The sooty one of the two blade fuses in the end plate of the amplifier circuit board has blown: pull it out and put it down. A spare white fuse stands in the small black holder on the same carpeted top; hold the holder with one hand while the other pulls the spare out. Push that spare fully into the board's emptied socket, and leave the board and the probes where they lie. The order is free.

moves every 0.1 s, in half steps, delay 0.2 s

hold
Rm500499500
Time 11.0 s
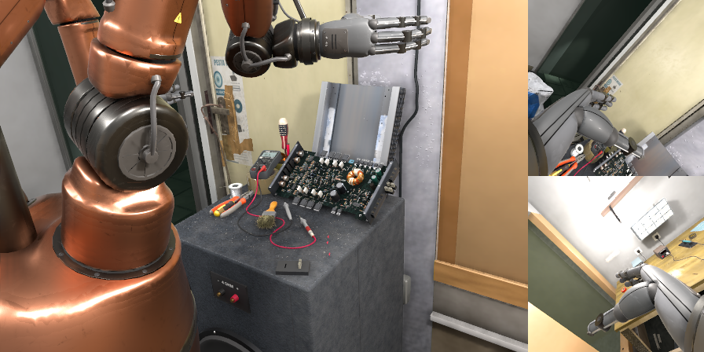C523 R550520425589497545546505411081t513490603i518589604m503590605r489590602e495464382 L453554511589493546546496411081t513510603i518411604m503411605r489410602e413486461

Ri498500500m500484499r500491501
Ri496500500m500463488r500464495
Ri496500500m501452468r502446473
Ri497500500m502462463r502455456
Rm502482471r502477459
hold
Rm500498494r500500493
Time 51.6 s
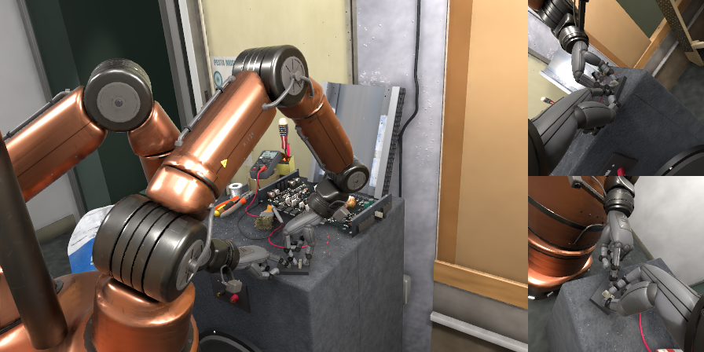C523 R508640460496598480402500518004t512527605i513550605m505537563r492534556e503537435 L490647451520596518427527437000t528435580i524397597m504467554r491469549e447536422

L493530498i502513507
Rt501500500 Li501518509
R501502502 Li501521511
L500520500i501524512
L496524498i501525512
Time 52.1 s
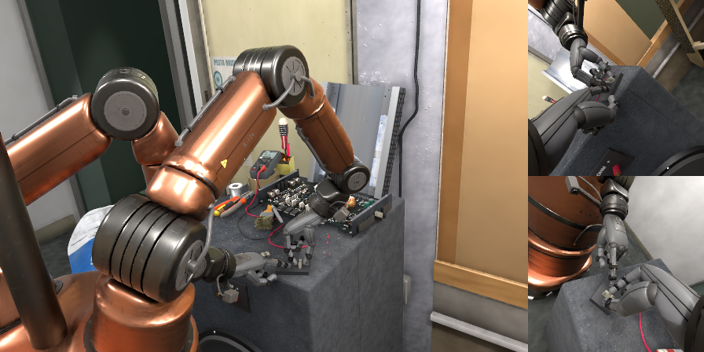C523 R508640460496598480402500518003t512528604i513550605m505537563r492534556e504537435 L489649451522595519428530438000t528435580i525391592m504467554r491469549e448538422

R500500500 L492528496i500527512
L488534491i500530512
L486536491i499532513
R500500500 L486534491i499536514
Rt500501500 Li499539515
Li498542516
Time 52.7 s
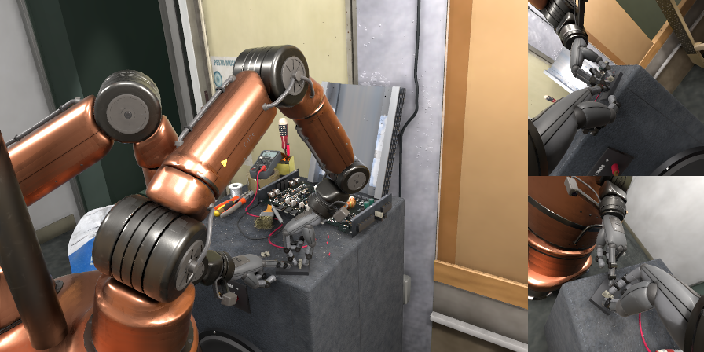C523 R508640460496598480402500518004t513527604i513550605m505537563r492534556e504537435 L488650450524595520428531438000t528435580i526388590m504467554r491469549e449540422

Li498543516
Li497546516
Li497547515
hold
R500498497 Li497546516
Li497547515
Li497546515
Li497547515
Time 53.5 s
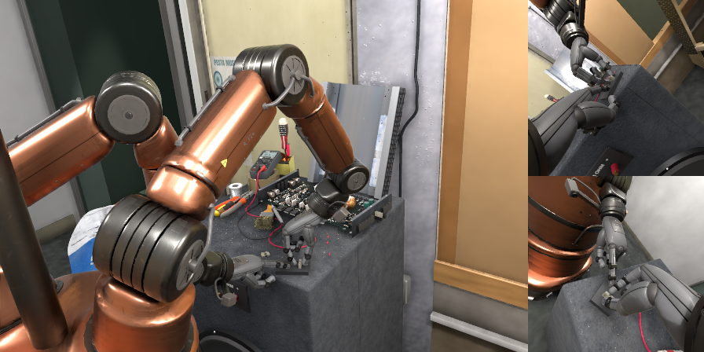C523 R508640460496598480402499518003t513528604i513550605m505537563r492534556e503536435 L488650450524595520429532437000t528435580i527389591m504467554r491469549e449540422

Li497546515
L488532491i496547515
R501502502 L488534491i496546515
L488538491i496547515
R501502502 Li497546515
R501502502 Li497548516
L490534493i497547516
Li496548516
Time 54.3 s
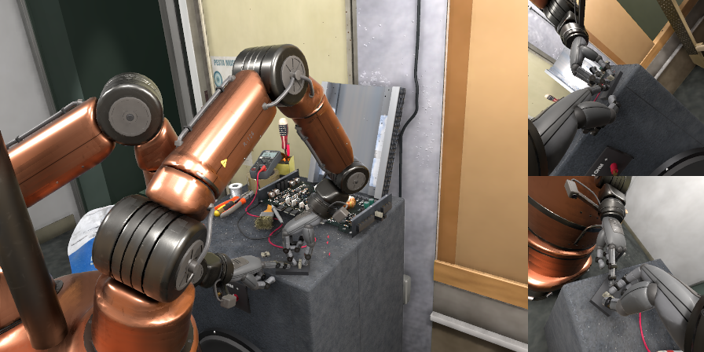C523 R508640460496598480402500518003t513528604i513550605m505537563r492534556e503536435 L488651450525595521429532437000t528435580i527388590m504467554r491469549e450540423

Rt500505500i501495500 Li497547516
Li496548516
Rt500505500 Li497547516
Rt500499500i501495500 Li496548516
Rt500505498i500496499m500500499 Li497547516
Rt501514495i502488495m500500498r500500498 Li496548516
Rt502523490i503481490m500500497 Li497547516
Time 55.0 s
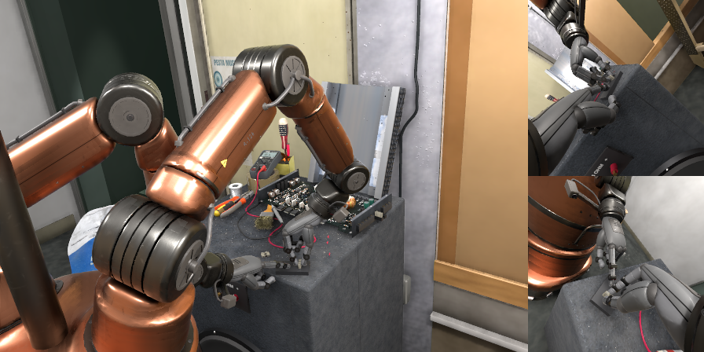C523 R508640460496598480402500518000t513530605i514546606m505537563r492534556e503536435 L488651450525595521429532437000t528435580i527388590m504467554r491469549e450541423

Rt503525488i504479488r500500497 Li497548516
Rt503525489m500500497 Li497547516
R501498502t503524489m500500497r500500498 Li496548516
R501494502r500500498 Li497547516
R502492503m500500497r500500498 Li497548516
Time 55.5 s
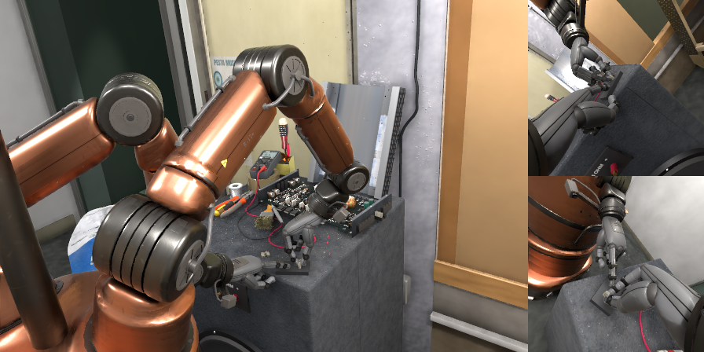C523 R508640460496598480402500518000t513533604i514544605m505537559r492534553e504537435 L488651450525595521429532437000t528435580i527388590m504467554r491469549e450541423

R501490504 Li497547516
R501488504m500500497r500500498 Li496548516
R501486504 Li497547516
R501484504 Li497548516
R502484503m500501498r500501498 Li497547516
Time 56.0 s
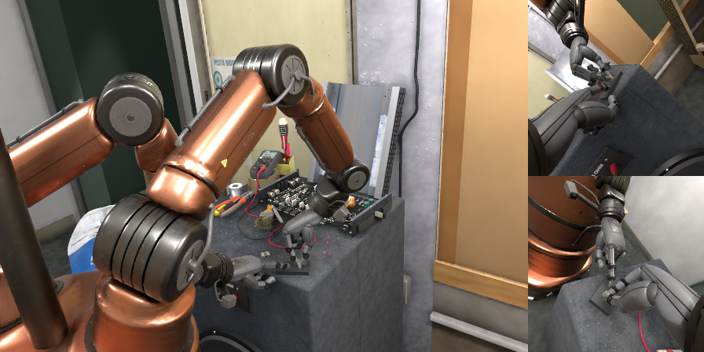C523 R508640460496598480402499518000t513533604i514544605m505537555r492534550e503536435 L488651450525595521429533437000t528435580i527388590m504467554r491469549e450541423

Li496548516
Li497547516
Li496548516
Rt508523489r500501499 Li497547516
Li496548516
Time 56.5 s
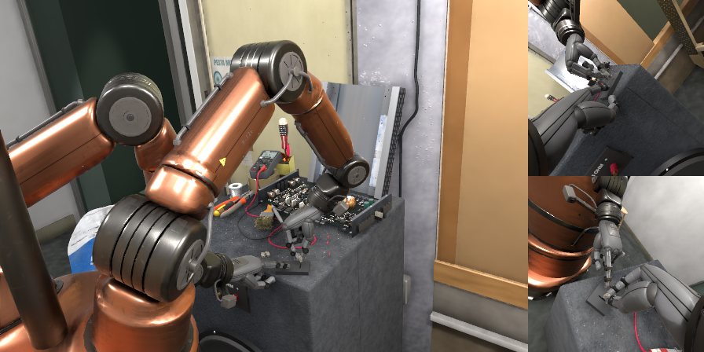C523 R508637461496598480402499518000t509534604i515544605m505538553r492535548e503535434 L488651450525595521429532437000t528435580i527388590m504467554r491469549e450541423

R501502502 Li497547516
Rt510518492i503484492 Li496548516
R501498502t510515494i502487494 Li497547516
R501496502t510513495i502489495 Li496548516
R502492499t509513496i501491496 Li497547516
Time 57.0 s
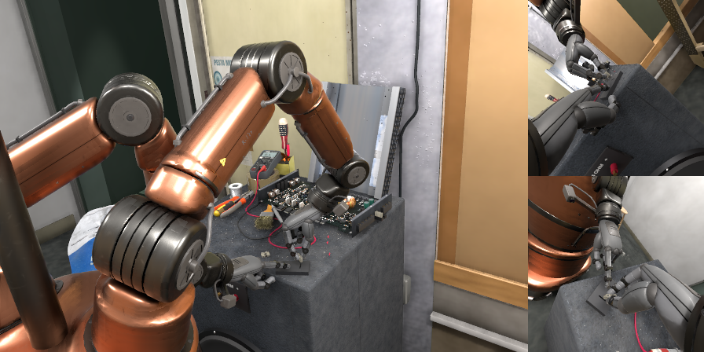C523 R508637461496598480402500518000t509533604i514544605m505538553r492536547e503535434 L488651450525595521429532437000t528435580i527388590m504467554r491469549e450541423

R502494499t507512496 Li496548516
Rt504511497i500491497 Li497547516
R501500502t503510497 Li496548516
Rt501509497i501491497 Li497547516
Li496548516
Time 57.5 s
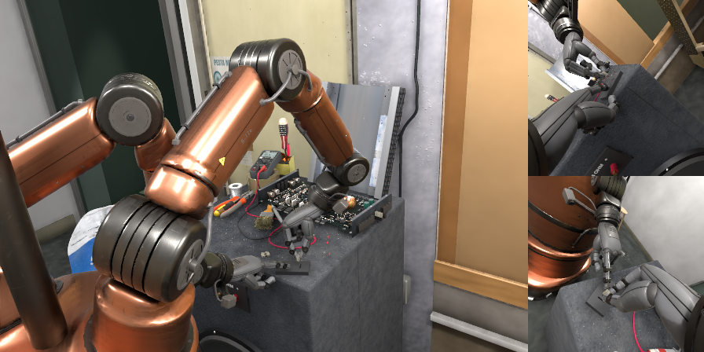C523 R508636461496598480402500518000t515533604i514546605m505538553r492536547e502534434 L488651450525595521429532437000t528435580i527388590m504467554r491469549e450541423

R501500502t501508497 L492526493i497547516
R503496500 L495512496i496548516
R503492500 L500496500i497547516
R500488500 L504484502i496545513
R500480500 L502482499
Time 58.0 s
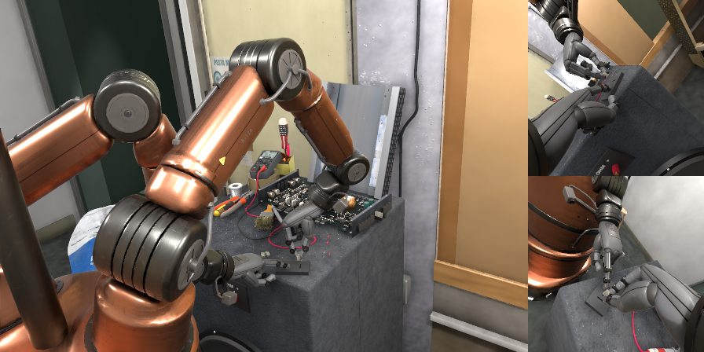C523 R508635461496598480402499518000t514532605i514546605m505538553r492536547e502533434 L489648451523595520428531437000t528435580i526397596m504467554r491469549e448537423

R500472500 L498482497i496535506
R501470502500502500500 L494480495i496530502
R506472505500506500500 L491478492i497524500
R514478509500514500500 L491474492i498513500
R525488516500524500500t500508497 L496464495i501492500
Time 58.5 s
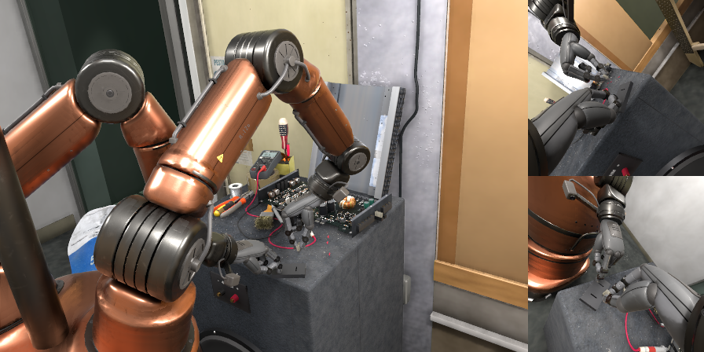C523 R508629461495598480402499519000t514532605i514546605m505538553r492536547e501530432 L489642451519597517427525437000t528435581i523431606m504467554r491469549e444531422

R531496522500532500500 L502464503i502482499
R534498522502534499500 L509470516500502500500i502481498
R534498522503536500500 L519476528499502498500i500487498
R534498522503536500500 L523480538499502498500i499490497
R532498523500534500500 L526484541499502498500i499492498
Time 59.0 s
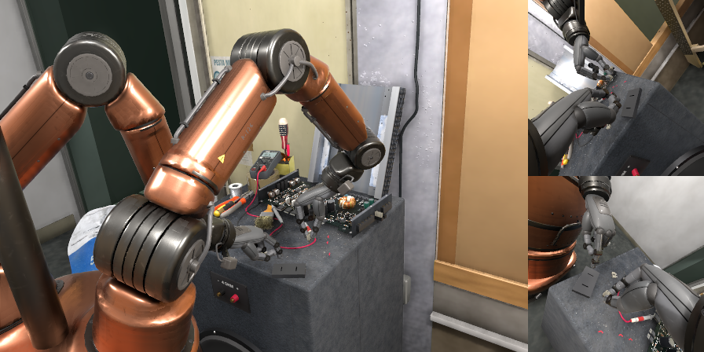C523 R516627467490598483411499546000t513532604i514545605m505538553r492536547e504531429 L490633453518597516426524438000t528435580i525416604m504467554r491469549e438523422

R532498523500534500500 L525484544499502498500
R534498522502534499500 L527484542499504498500
R534498522503534500500 L527484542
R534498522503534500500 L527484542499502498500
R532498523502536499500 L526482541
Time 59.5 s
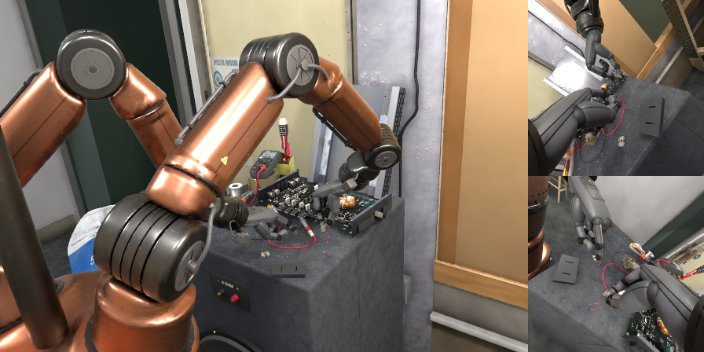C523 R525626473485598488430498572000t513532604i514545605m505538553r492536547e507532428 L498629464520597515424525439000t528435580i524408602m504467554r491469549e436523429

R532498523500536500500 L526482541499502498500
R532498523501534502500 L526484541
R534498522503534500500 L527486542500502497500
R534496522502534499500 L527486542500504497500
R532496523502534499500 L527486542
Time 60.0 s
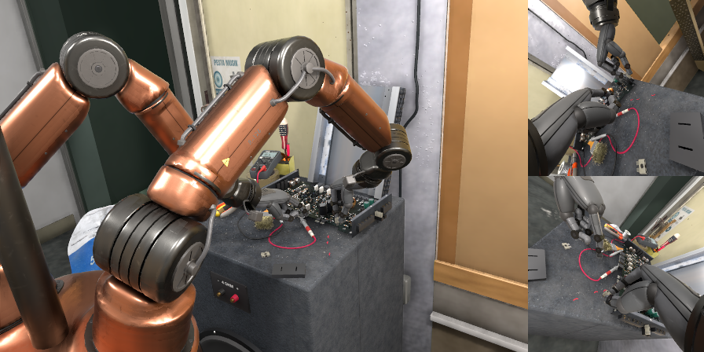C523 R534626479481598494457497590000t513532604i514545605m505538553r492536547e509534428 L505625476521597514424525440000t528435580i524408602m504467554r491469549e435525436

R532498523502534499500 L527488542499502498500
R534498522502536499500 L527490542499502498500
R532496523501536502500 L527492542499502498500
R530496523501534502500 L527494542498502497500
R531498522502534499500 L528496544
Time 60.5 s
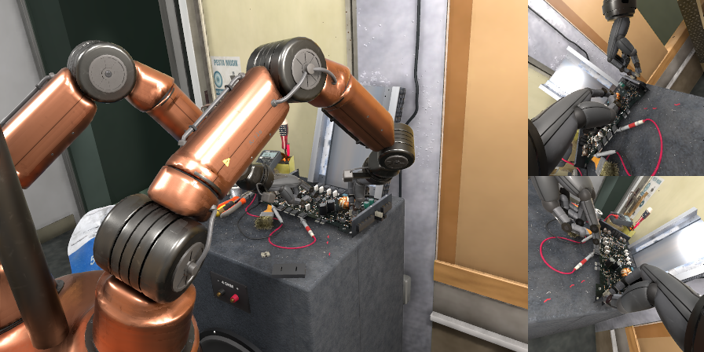C523 R543625486480598501488497599000t513532604i514545605m505538553r492536547e509534428 L513622487523597512423525442000t528435580i524408602m504467554r491469549e435529443

R532498523502534499500t500508498 L528496544499502498500
R532498523502534499500 L527496542500504497500
R533498520502534499500 L528496544500504497500
R531496522500534500500 L528496544499502498500
R532496523501536502500 L530494543499502498500
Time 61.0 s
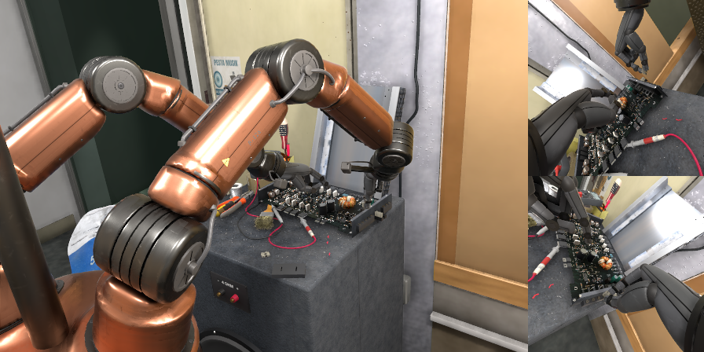C523 R552625492482598508520496598000t512532605i514545605m505538553r492536547e508535430 L520621499525596511422526444000t528435580i524408602m504467554r491469549e435537451

R532496523502536499500 L527496542499502498500
R532496523502534499500 L527496542499502498500
R532496523502534499500 L528496544500504497500
R530500523502532499500 L524500539
R527506522502530499500 L518510531499502498500
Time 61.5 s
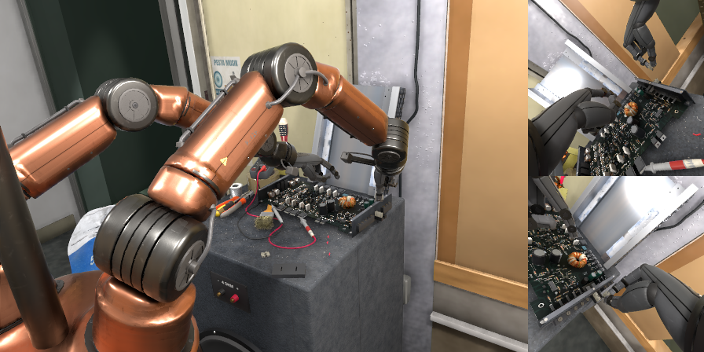C523 R560624498485598513547495588000t512532605i514545605m505538553r492536547e506537433 L527620509526596509421526445000t528435580i524408602m504467554r491469549e436546456

R517516520500524500500 L512518519
R504534515500514500500 L506526508
R494538509 L502524503
R495530504 L500518500
R497516502
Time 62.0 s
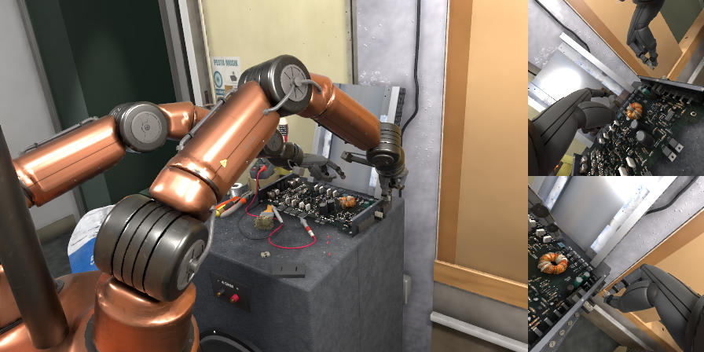C523 R565630503488598517564495576000t512532605i514545605m505538553r492536547e505543438 L531625515527596508420527446000t528435580i524408602m504467554r491469549e438560460

L499504498
hold
hold
hold
hold
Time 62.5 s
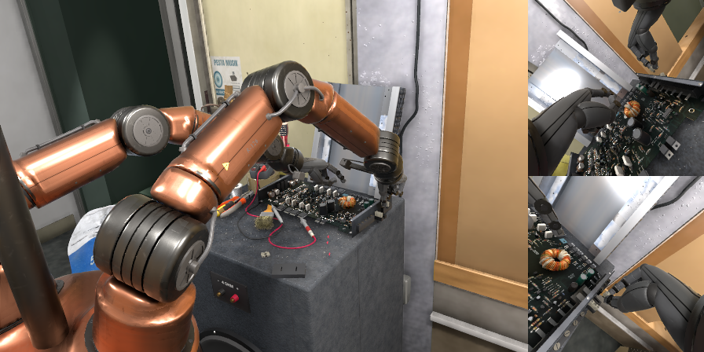C523 R564632504488598517564495576000t512532605i514545605m505538553r492536547e505545439 L531626515527596508420527446000t528435580i524408602m504467554r491469549e438560461

hold
R497498500 L502496499
hold
L499498498
hold
Rt503508497
hold
Lt499505506m500500503
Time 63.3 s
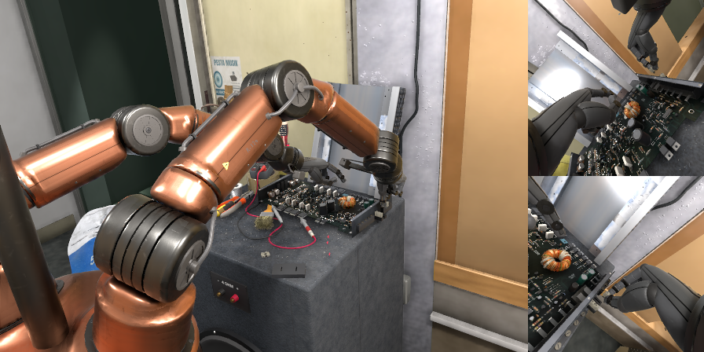C523 R564632504488598517564495576000t512532605i514545605m505538553r492536547e505544439 L531626515527596508420527446000t528435580i524408602m504467554r491469549e438560460

Lt497523519i498502501m500501518r500499501
Lt492552526i497503502m500478544r500499503
Lt489565519i496503502m501450547r500499504
Lt488555507r500499504
Lt491534498m501463510r500499504
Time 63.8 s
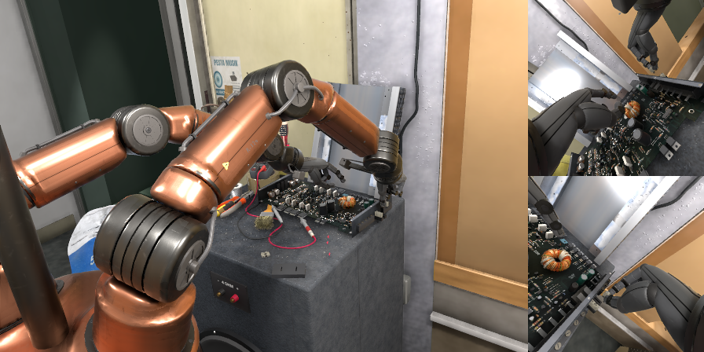C523 R564632504488598517564495576000t513532604i514545605m505538553r492536547e505544439 L531626515527596508420527446016t524464602i522409603m504462584r491468551e438560460

Lt495516497m500481500r500498503
Lr500499502
Lt499503499m500494500
hold
L500500500t500486501i500510501m500512500
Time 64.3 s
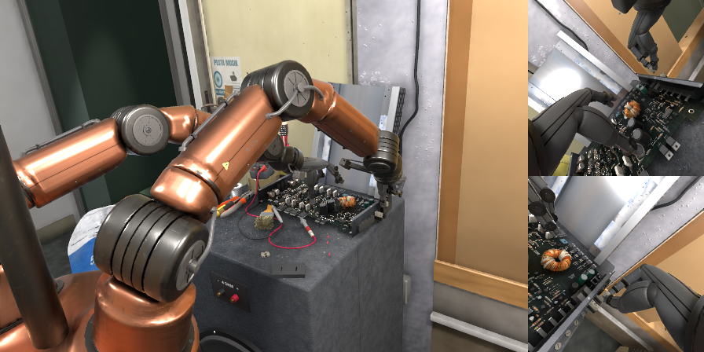C523 R564632504488598517564495576000t513532604i514545605m505538553r492536547e505544439 L531626515527596508420527446081t513509604i520411604m505412605r491466555e438560460

Lt500484501i500512501m500512500
L500504500501500504500t500485501i500513501m500512500
L500506500503498508500t500489500i500511500m500512500
L503508500502498509500i500510500m500510500
L503510500502498509500t500495500i500501500m500501500
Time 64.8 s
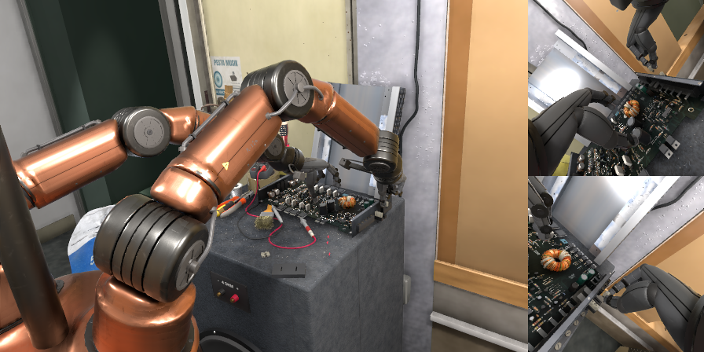C523 R564632504488598517564495576000t513532604i514545605m505538553r492536547e505544439 L531627515524597509420525446056t513494605i520425606m505424605r491466555e440561459

L501512502502498509500i500502500m500503500
L500514500503500508500t500497500
Rt501508498i502491496 L500518497502500506500t500493499i500504499m500505499r500500498
L500524500t499500500i500502500m500502500r501500500
L500528500t500502500i500502500
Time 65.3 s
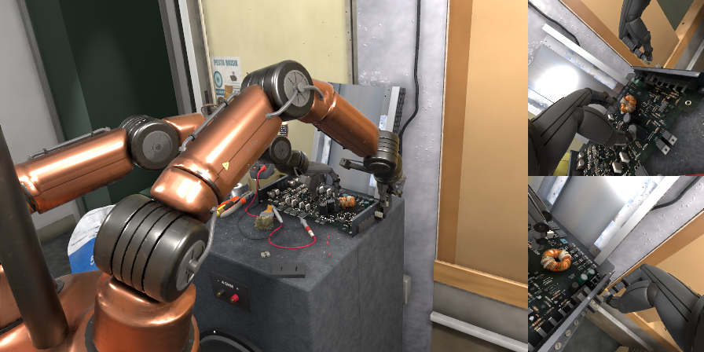C523 R564632504488598517564495576000t513532604i514545605m505538553r492536547e505544439 L531631515517598511419520445044t513487604i519431605m505432605r491466555e443566456

L497532500r500500501
L497540500t500504501
L497544500
L497546500t500505501
Lt500506501
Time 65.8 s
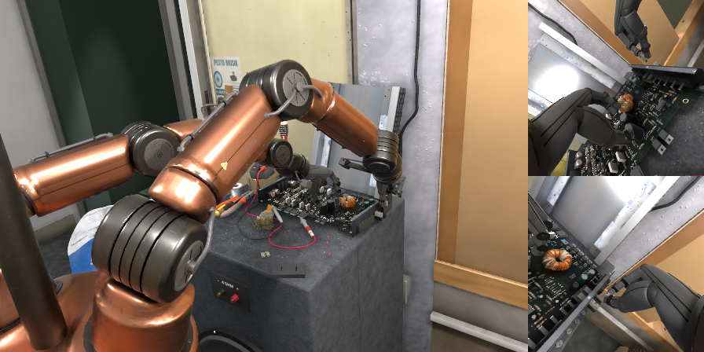C523 R564631503488598517564494576000t512531605i515544605m505538553r492536547e505544439 L532632515517598512419521445041t512486604i519433605m505432605r492466555e443568456

hold
Lt501507502
Lt501507502
Lt501496501m500501500
Rt503509497i501493497 Lt500490500
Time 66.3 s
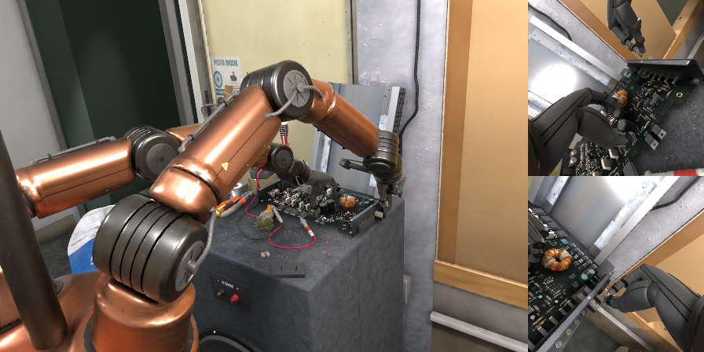C523 R564632504488598517564495576000t512531605i515544605m505538553r492536547e505545439 L531638515515598510418518445048t513492605i520432606m505431605r492466555e443572457

hold
Lt500500499i500502499m500502499
Lt501491498i500507499m500508498r500500499
Lt501481496i499512498m500513497r500500497
Lt502476495i499513499m500513497
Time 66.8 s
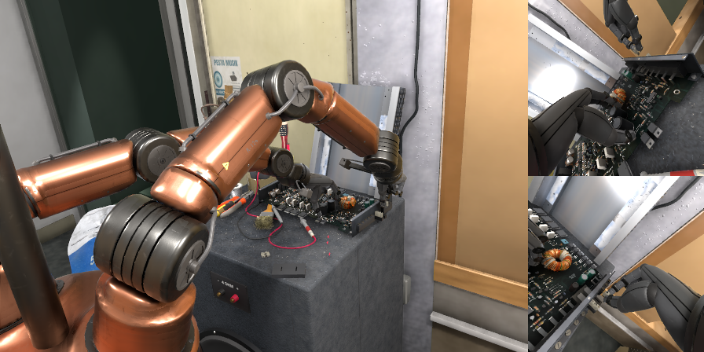C523 R564632504488598517564495576000t513532605i515545605m505538553r492536547e505544439 L531638515516598511419520445044t513489605i520433605m505432605r492466555e443572457

Li499511498
Lt502474494i499513498m500514497r500500498
Lr500500498
Lr500500498
hold
Lm500514496r500500498
hold
L498500501
L497504500r500499498
L499506498
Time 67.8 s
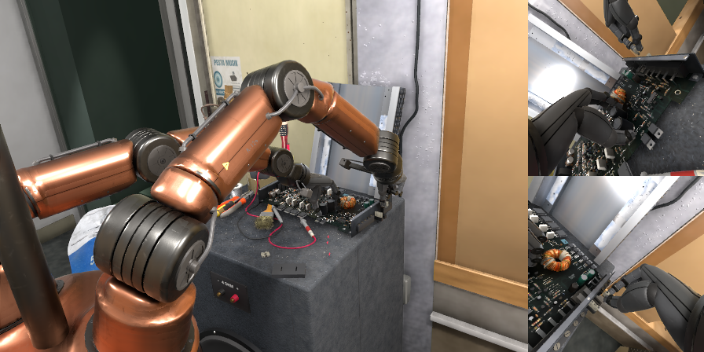C523 R564632504488598517564495576000t513532605i515545605m505538553r492536547e505544439 L531638515516598511419520445040t513488605i520436605m505434605r492466549e443572457

L499508498
hold
Lt503474493r500499499
L497508500
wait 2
R500500500498504501500 L499510498
R500502500497508502500 L499512498
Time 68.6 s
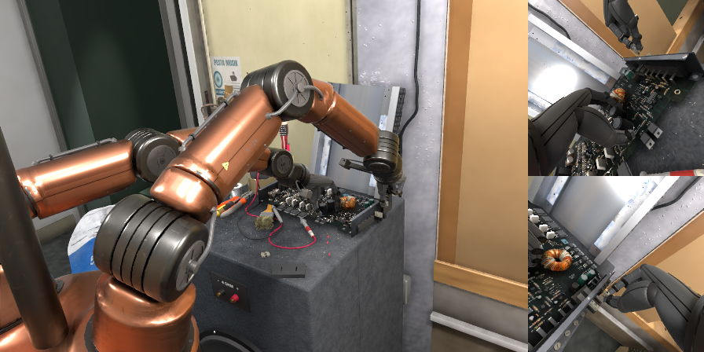C523 R564632503488598517564495576000t513532605i515545605m505538553r492536547e505544439 L531638515517598511419520445040t513487604i521436605m505434605r492464547e443572457

R500504503494514505500
R498506504492518506500 L496514498
R496506505492518506500
R498506504492518506500
R500508503492518506500 L499514498
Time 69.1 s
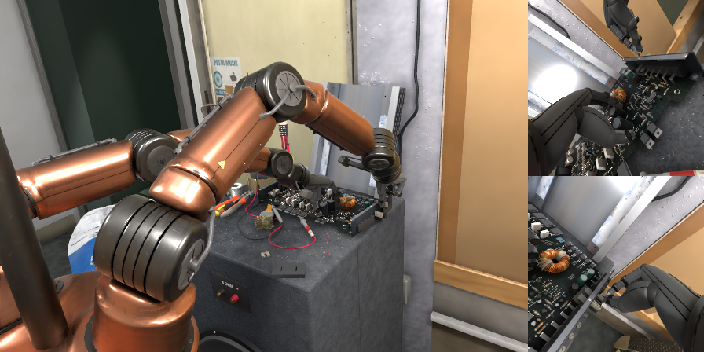C523 R564633504486598514572501569000t513532605i515545605m505538553r492536547e500547444 L531638515517598511419521445040t513487604i521436605m505433605r492464547e443572457

R498508504494516505500 Lt503475494i498514497r500499500
R498510504
R500510503498504501500
hold
R498502501
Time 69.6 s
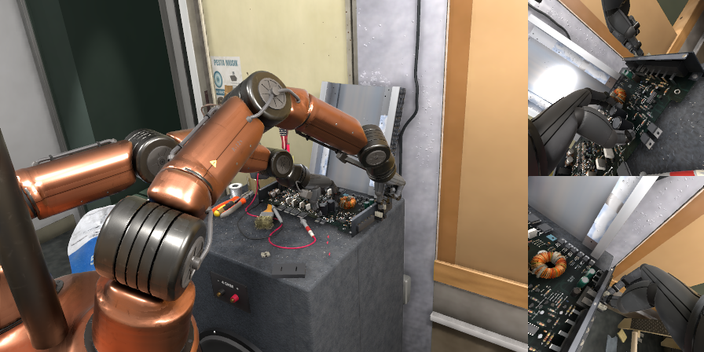C523 R563635504484598510580507559000t513532605i515545605m505538553r492536547e496552448 L531638515517598511419521445040t513487604i521436605m505434605r492464547e443572457

hold
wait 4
R503502500
hold
hold
hold
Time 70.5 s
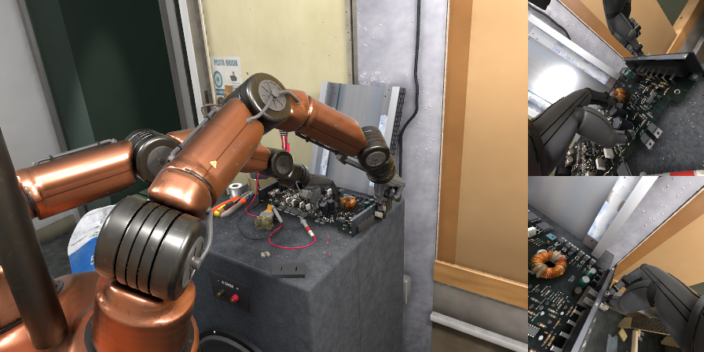C523 R563636505484598510580507559000t513532605i515545605m505538553r492536547e496552448 L531638515517598511419521445040t513487604i520436605m505434605r492464547e443572457

R501502502497498502500t503509497
R501504502492498506500
R501504502492500509500
R501504502492500509500
hold
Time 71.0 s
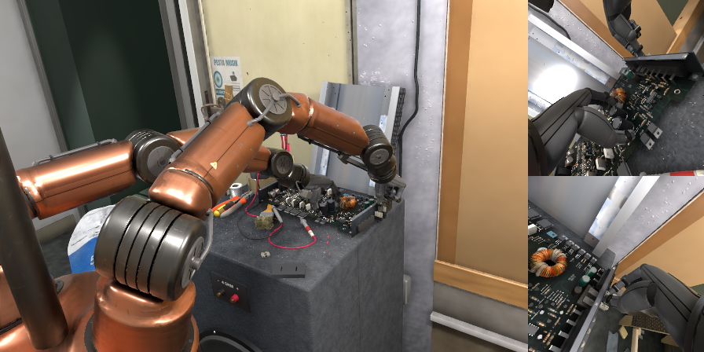C523 R563636505480598506580513559000t513532605i515545605m505538553r492536547e496555449 L531638515517598511419521445040t513487604i520436605m505434605r492464547e443572457

R500502500
hold
hold
R500504500
R500506500
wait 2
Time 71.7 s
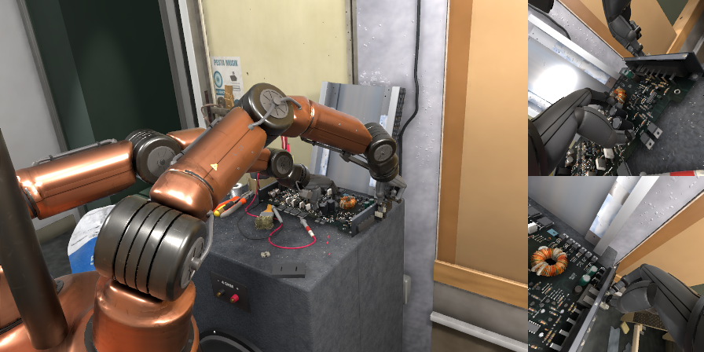C523 R563637504478597504579516559000t514532605i515544605m505538553r492536547e496557449 L531638515517598511419521445040t513487604i520436605m505434605r492464547e443572457

R502504499507500502500 Lt504475494i497514497
R502502496514500505500i500494498
R502502496516500505500
R502502496515500504500
R500504497510500503500
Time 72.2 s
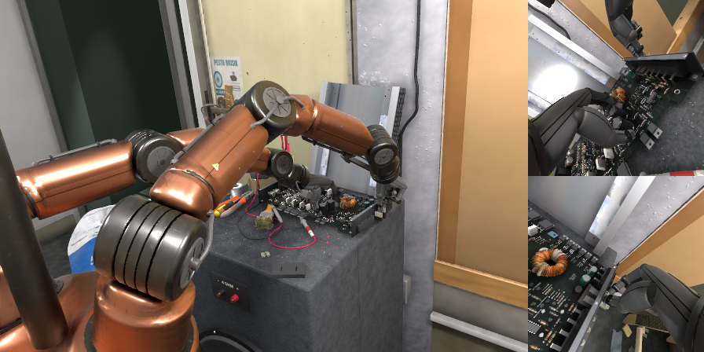C523 R563637504476597509579514560000t514532605i515545605m505538553r492536547e498555448 L531638515517598511419521446040t513487604i520436605m505434605r492464547e443572457

hold
R500504500
hold
hold
R498502501
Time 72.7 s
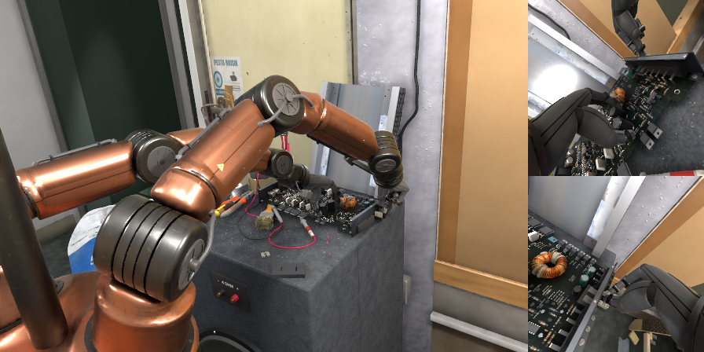C523 R564637504474595516579511561000t513533604i514546605m505538553r492536547e501553445 L531638515517598511419521446040t513488604i519436605m505434605r492464547e443572457

R498500501
R498500501500496500500
R497500500502492499500
R497502500
R500504500500498500500
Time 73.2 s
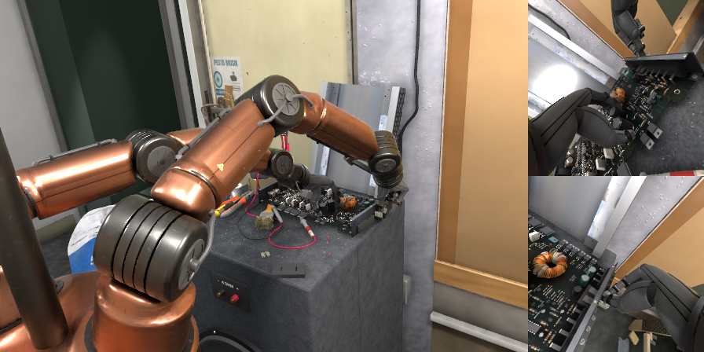C523 R563637504474595516578511562000t513533604i514546605m505538553r492536547e502552445 L531638515517598511419521446040t513488604i519436605m505434605r492464547e443572457

R500506500
R500506500
hold
hold
R500502500
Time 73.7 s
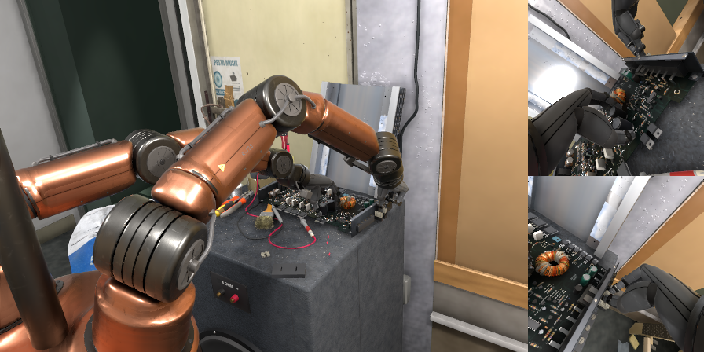C523 R563637504474595516576510564000t513533604i514546605m505538553r492536547e502552444 L531638515517598511419521446040t513488604i519436605m505434605r492464547e443572457

R500500500
R497500500497498502500
R497500500494496505500
R498502501t502507498i501491497
R498504501
R497506500
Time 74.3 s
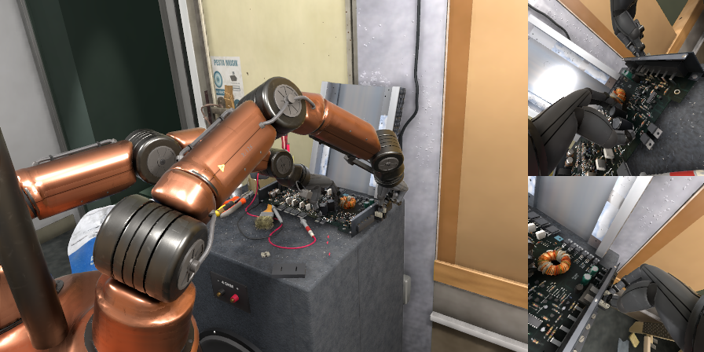C523 R563637504472595513575513565000t513533604i514546605m505538553r492536547e502554445 L531638515517598511419520446040t513488604i519436605m505434605r492464547e443572457

R497508500
hold
hold
R500498500
R502488499
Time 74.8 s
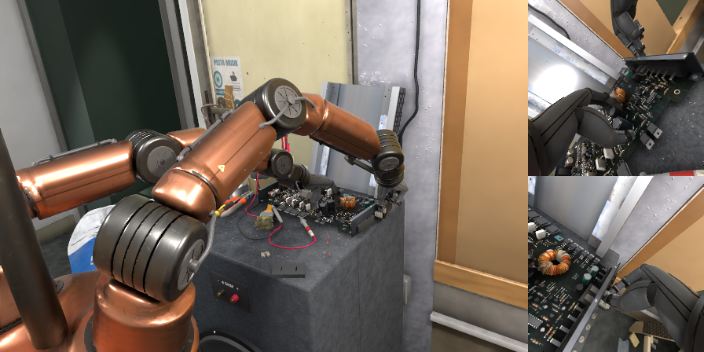C523 R563637504472595513575513565000t513533604i514546605m505538553r492536547e502554445 L531638515517598511419521446040t513488604i519436605m505434605r492464547e443572457

R502476499
R499468496
R488474484e495460486
R474482469e491446482
R463492458 L496514498
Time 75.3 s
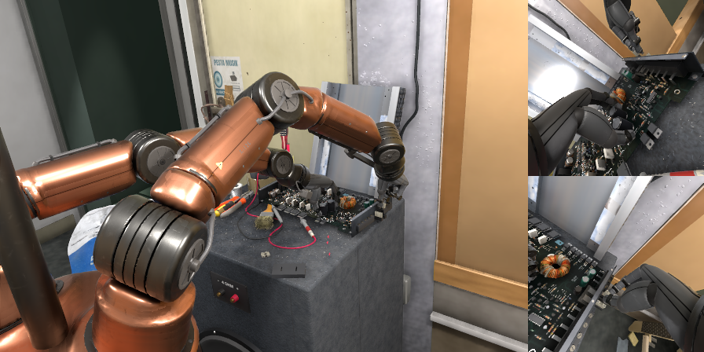C523 R562632502472595513575513565000t514532605i514545605m505538553r492536547e501549444 L531638515517598511419520446040t513488604i519436605m505434605r492464547e443572457

R458498454
R456502451
R454502452
R452502453t500508497
R452502456
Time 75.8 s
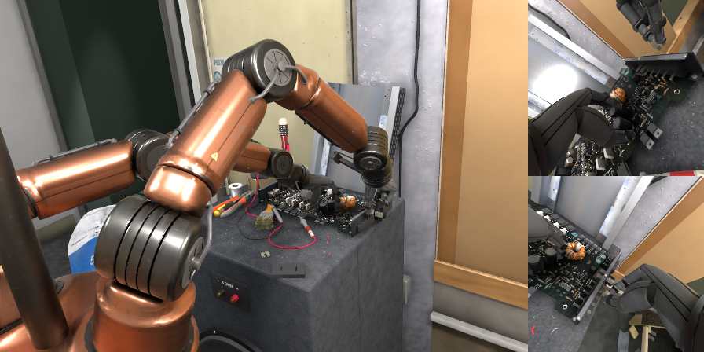C523 R551631490472595513575513565000t514532605i514545605m505538553r492536547e498533436 L531638515517598511419521446040t513488604i519436605m505434605r492464547e443572457

R448504461500498500500
R444508469502498499500
R440510473500498497500e475478496
R439512476500496497500e455486516
R444516479
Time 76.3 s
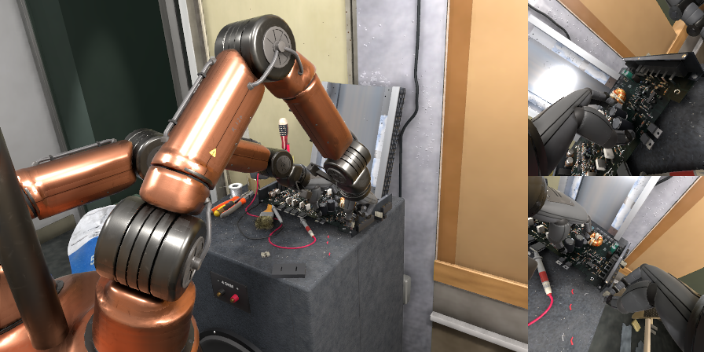C523 R538632481473595513575512565000t513532604i514545605m505538553r492536547e498525429 L531638515517598511419521446040t513488604i519436605m505434605r492464547e443572457

R454520482500498497500
R471526492
R486532501
R495528504
R498518501
